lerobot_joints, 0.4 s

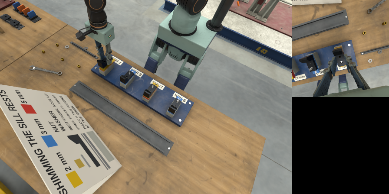R joints 24 21 -6 116 5 41 -33, 409 -207 104, 3 1 -100, -1 -100 -1, 29. Torso joints 381. Base. Camera 752 194 689, -43 -20 -88, -55 83 8
{"j1.pos": 23.9, "j2.pos": 21.5, "j3.pos": -6.5, "j4.pos": 116.2, "j5.pos": 5.3, "j6.pos": 41.2, "j7.pos": -33.3, "grip.pos": 21, "t1.pos": 380.9, "forward.pos": 0.0, "left.pos": 0.0, "turn_left.pos": 0.0}

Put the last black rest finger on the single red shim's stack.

{"j1.pos": 24.0, "j2.pos": 22.4, "j3.pos": -6.3, "j4.pos": 116.6, "j5.pos": 5.6, "j6.pos": 39.8, "j7.pos": -33.5, "grip.pos": 16, "t1.pos": 381.0, "forward.pos": 0.0, "left.pos": 0.0, "turn_left.pos": 0.0}
